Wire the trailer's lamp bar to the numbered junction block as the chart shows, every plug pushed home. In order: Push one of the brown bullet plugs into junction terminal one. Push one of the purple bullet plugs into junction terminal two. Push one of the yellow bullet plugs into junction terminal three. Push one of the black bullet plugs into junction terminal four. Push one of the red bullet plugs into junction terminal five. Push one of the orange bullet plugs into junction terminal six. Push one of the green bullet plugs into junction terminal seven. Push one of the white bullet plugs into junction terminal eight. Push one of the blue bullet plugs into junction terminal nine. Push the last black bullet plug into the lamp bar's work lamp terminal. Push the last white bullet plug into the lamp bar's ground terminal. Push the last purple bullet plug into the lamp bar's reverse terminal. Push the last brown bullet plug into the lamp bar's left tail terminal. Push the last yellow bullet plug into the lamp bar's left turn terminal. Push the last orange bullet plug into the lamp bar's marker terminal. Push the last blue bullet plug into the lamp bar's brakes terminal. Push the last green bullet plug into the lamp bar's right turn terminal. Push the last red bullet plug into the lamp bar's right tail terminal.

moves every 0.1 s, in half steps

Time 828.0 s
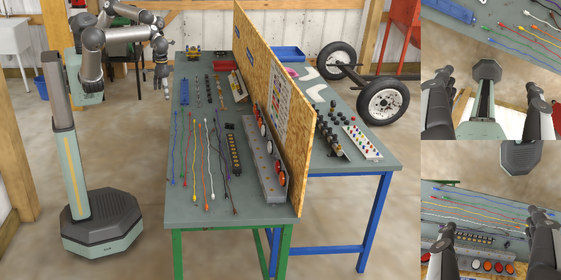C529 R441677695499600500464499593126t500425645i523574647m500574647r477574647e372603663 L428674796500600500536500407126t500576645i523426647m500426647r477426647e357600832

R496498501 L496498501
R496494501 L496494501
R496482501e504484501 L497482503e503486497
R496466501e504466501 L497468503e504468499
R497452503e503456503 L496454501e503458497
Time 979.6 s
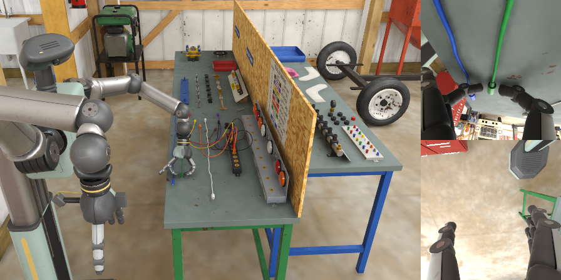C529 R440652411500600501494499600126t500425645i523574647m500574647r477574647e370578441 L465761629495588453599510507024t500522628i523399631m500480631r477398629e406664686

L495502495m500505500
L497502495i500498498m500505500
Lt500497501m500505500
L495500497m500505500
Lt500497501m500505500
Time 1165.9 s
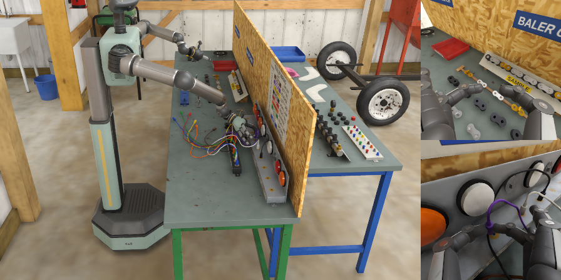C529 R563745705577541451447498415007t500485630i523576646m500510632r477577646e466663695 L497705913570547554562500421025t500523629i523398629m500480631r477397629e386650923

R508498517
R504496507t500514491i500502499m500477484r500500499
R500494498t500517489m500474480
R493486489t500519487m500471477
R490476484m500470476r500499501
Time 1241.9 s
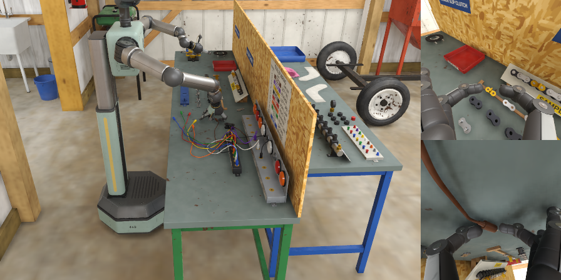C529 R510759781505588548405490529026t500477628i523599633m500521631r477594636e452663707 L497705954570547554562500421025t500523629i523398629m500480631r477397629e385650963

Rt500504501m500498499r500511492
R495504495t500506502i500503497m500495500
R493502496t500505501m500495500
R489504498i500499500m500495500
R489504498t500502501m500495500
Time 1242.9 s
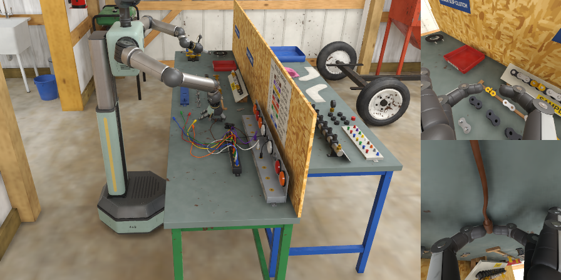C529 R510759781505588547405490529009t500484627i523599633m500510628r477598633e451663706 L497705954570547554562500421025t500523629i523398629m500480631r477397629e385650963

R496494499t500522486i500492506m500470476r500494505
R498484499t500522485i500494505m500469475r500494505
R499476496t500523484i500493505m500468473r500493505
R497468497t500522484i500493504m500468473
R498460499t500519487i500493504m500472477r500495503
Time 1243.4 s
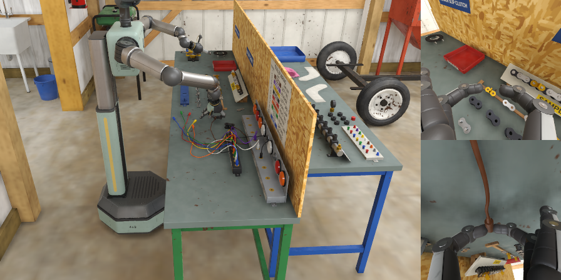C529 R509754781505588547405490529007t500486629i523588640m500511631r477589640e451661704 L497705953570547554562500421025t500523629i523398629m500480631r477397629e385650963

R498452500t500515490i500493504m500475482r500493504
R498452499t500512492i500493504m500480486
R500468498t500511493i500493504m500482488r500495503
R498490499
hold
Ri500499500r500501499
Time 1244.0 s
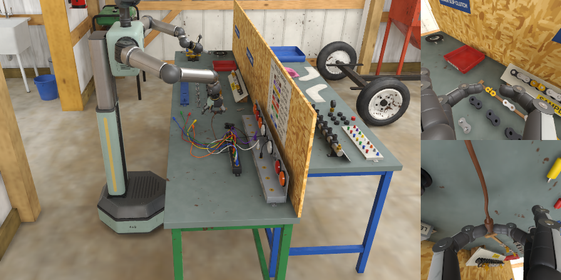C529 R509746781505588547405490529008t500485629i523580645m500510631r477582644e450657703 L497705953570547554562500421025t500523629i523398629m500480631r477397629e385650963

R498502499
R498516499
R498534499i500499500r500499500
R498542499
R498542499r500497501
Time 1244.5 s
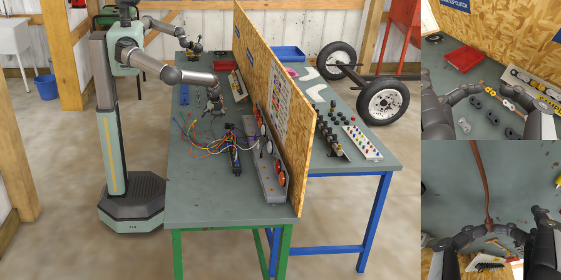C529 R509752781505588547405490529008t500485629i523578645m500510631r477582643e450660704 L497705953570547554562500421025t500523629i523398629m500480631r477397629e385650963

R498534500r500496501
R498524499
R496514499t500513492m500480487r500498501
Rt500515490m500477483
Rt500517488m500474480
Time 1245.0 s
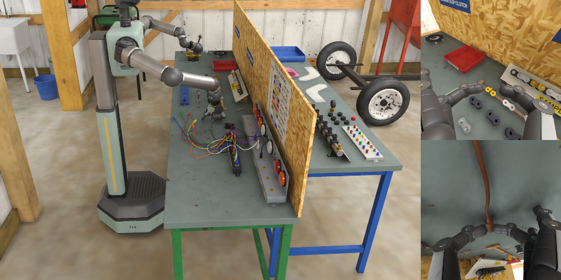C529 R510757781504588548405489529007t500485629i523581643m500511631r477578645e451662706 L497705954570547554562500421025t500523629i523398629m500480631r477397629e385650963

Rt500519486m500471476
Rt500516489i500497501m500476482
R493510497t500506497i500499501m500491495
Rt500499500i500500501m500500501
Ri500499501m500501500
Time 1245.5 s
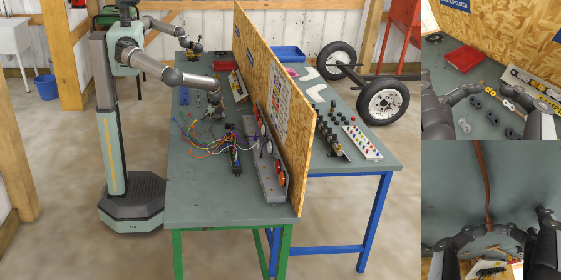C529 R510758781504588548405488529008t500485629i523585642m500511632r477578645e452663706 L497705954570547554562500421025t500523629i523398629m500480631r477397629e385650963

Rt500499500i500498501
Rt500498500i500497501m500501499
Rt500496500i500498501m500503500
Rt500494500i500503498m500508500r500508496
Rt500493500i500509495m500509500r500514492
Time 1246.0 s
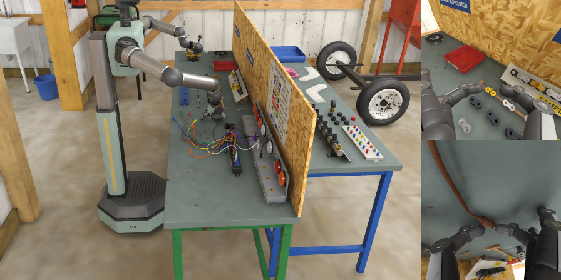C529 R510758781504588548405489529018t500480629i523587640m500516631r477581643e451663706 L497705954570547554562500421025t500523629i523398629m500480631r477397629e385650963

Rt500496500i500511493r500514492
Ri500513491m500503500r500513491
Ri500511491r500511493
Ri500508493r500509494
Ri500502498r500506495
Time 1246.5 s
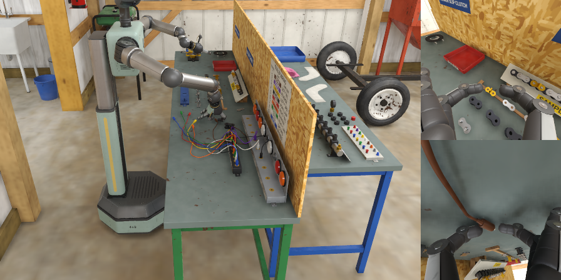C529 R509759781505588547405490529025t500477629i523602630m500520631r477600631e451663705 L497704953570547554562500421025t500523629i523398629m500480631r477397629e385650963

R498500500r500503497
Rr500502498
R500494498i500502498r500502498
R500468498
R498442499e500468492
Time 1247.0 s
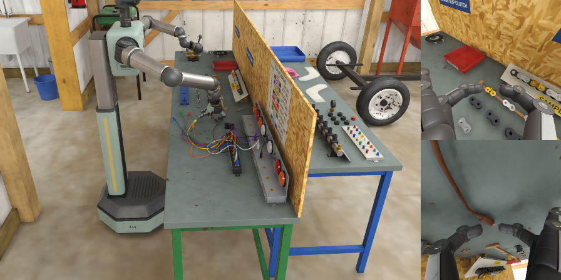C529 R510754781506588547405490529025t500477629i523601631m500520631r477598633e451662705 L497705953570547554562500421025t500523629i523398629m500480631r477397629e385650963

R498434499
R498442499r500503498
R498466500
R498488500r500504496
Rr500503497
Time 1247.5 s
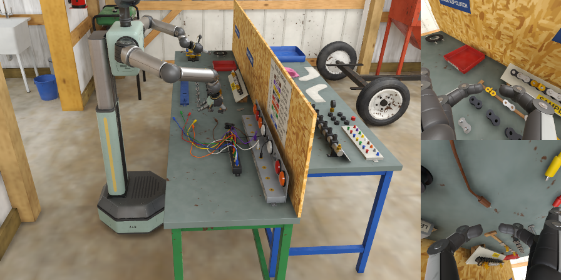C529 R509745781505588547405490529025t500477629i523601631m500520631r477600631e450656703 L497705954570547554562500421025t500523629i523398629m500480631r477397629e385650963

hold
hold
hold
R498486492500486498500
R497476488501472496500
R499474488501468496500
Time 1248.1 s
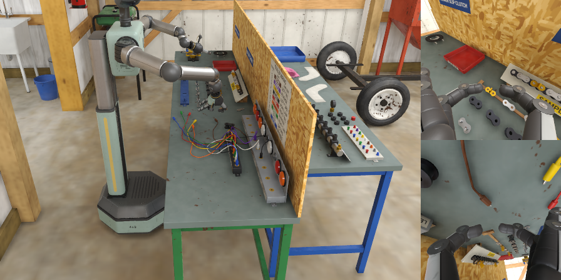C529 R509742780502588548402492519025t500477629i523601631m500520631r477602629e450654703 L497704953570547554562500421025t500523629i523398629m500480631r477397629e385650963

R498478490499468496500
R498478490500466498500
R498482490502466500500
R500494492501468504500
R498512492497472507500
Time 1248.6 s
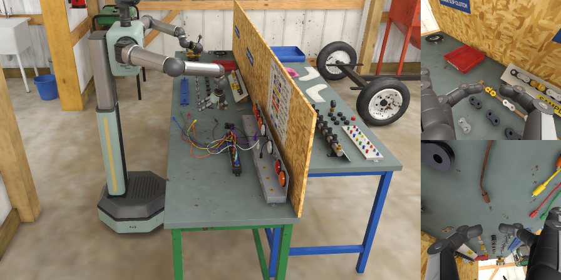C529 R509738778488588547401493488025t500477629i523601631m500520631r477602629e455650709 L497704953570547554562500421025t500523629i523398629m500480631r477397629e385650963

R499528494497484505500
R500536498499494502500
R497524497
hold
hold
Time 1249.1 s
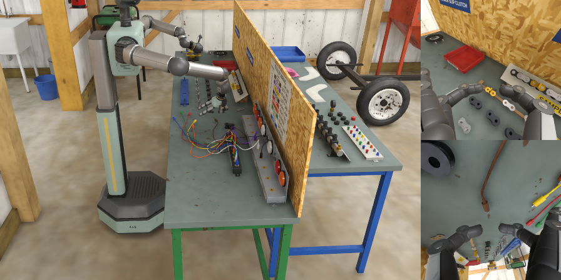C529 R509745777482588544402490480025t500477629i523601631m500520631r477602629e459651714 L497705953570547554562500421025t500523629i523398629m500480631r477397629e385650963

hold
R500522502
R501544506
R499556504500498500500
R500552500
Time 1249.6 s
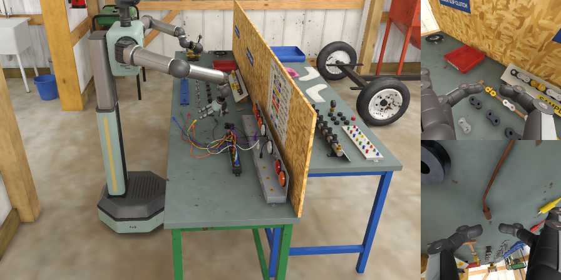C529 R509753778482588544403490480025t500477629i523601631m500520631r477602629e460656717 L497705954570547554562500421025t500523629i523398629m500480631r477397629e385650963

R498542499
R498530500
R498514499
hold
Rt500500501
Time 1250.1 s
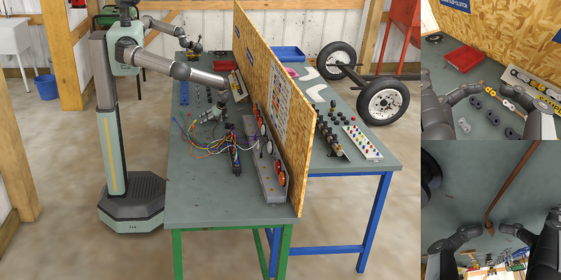C529 R510759778482588544403491479025t500478628i523601631m500520631r477602629e461659719 L497705954570547554562500421025t500523629i523398629m500480631r477397629e385650963

hold
Rt500501501i500502498m500498500
R496502499t500504501m500495500
R496504501m500495500
R494504501t500504501m500495500
R492504502m500494500
